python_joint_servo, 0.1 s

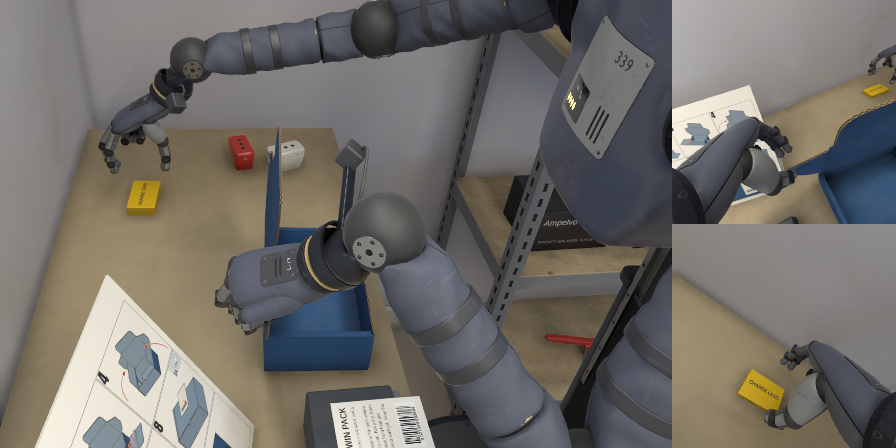R joints 55 34 -56 47 58 -43 6, 717 -351 83, 0 1 -100, 100 6 0, 70, tips 15 4 124, 24 89 126, 6 89 125, -10 40 66, -21 39 60. L joints 13 14 -19 127 18 -91 41, 476 95 205, 2 -38 -92, -100 -5 1, 22, tips 15 -28 124, 24 -65 125, 6 -66 126, -10 -40 66, -21 -39 60. Torso joints 792. Base. Camera 457 594 723, -9 -78 -63, -100 4 8
right.servo_j([0.967, 0.592, -0.973, 0.827, 1.006, -0.757, 0.101])
right.gripper.move(0.070)
right.move_thumb(0.015, 0.004, 0.124)
right.move_index(0.024, 0.089, 0.126)
right.move_middle(0.006, 0.089, 0.125)
right.move_ring(-0.010, 0.040, 0.066)
right.move_little(-0.021, 0.039, 0.060)
left.servo_j([0.223, 0.250, -0.328, 2.223, 0.316, -1.584, 0.720])
left.gripper.move(0.022)
left.move_thumb(0.015, -0.028, 0.124)
left.move_index(0.024, -0.065, 0.125)
left.move_middle(0.006, -0.066, 0.126)
left.move_ring(-0.010, -0.040, 0.066)
left.move_little(-0.021, -0.039, 0.060)
torso.move(0.792)
base.move(0.000, 0.000, 0.000)

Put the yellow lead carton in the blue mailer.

right.servo_j([0.965, 0.579, -0.977, 0.806, 0.993, -0.740, 0.102])
right.move_ring(-0.010, 0.040, 0.065)
right.move_little(-0.022, 0.039, 0.059)
left.servo_j([0.223, 0.250, -0.331, 2.224, 0.311, -1.584, 0.721])
left.move_ring(-0.011, -0.040, 0.066)
